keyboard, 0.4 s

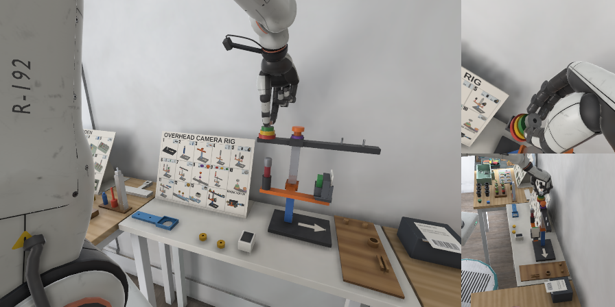R 122 99 663, 0 100 1, 37 -1 93, 21, tips 22 44 177, 35 86 178, 10 86 177, -14 59 88, -31 57 80. Camera 481, 0 31 95, 100 -1 0

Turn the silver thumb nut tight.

> x18 thumb 4 -7 2 index -5 7 1 middle -5 0 1
